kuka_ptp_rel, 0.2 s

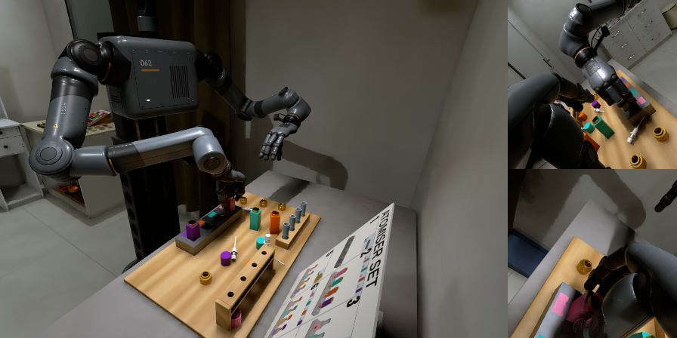R joints 26 35 -47 113 67 -70 -38, 423 4 76, -3 1 -100, -11 99 1, 36, tips 17 20 124, 26 72 125, 6 72 125, -13 41 63. L joints 0 47 0 120 99 -77 -56, 447 193 181, 5 -34 -94, -12 93 -35, 96, tips 17 13 122, 29 -106 123, 6 -107 125, -18 -107 121. Torso joints 704. Camera 925 -482 493, -58 70 -40, 76 65 4

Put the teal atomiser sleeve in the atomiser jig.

R: GRIP(35.3)
R: SET_ring({ring_x 0.1, ring_y -0.6, ring_z 1.4})
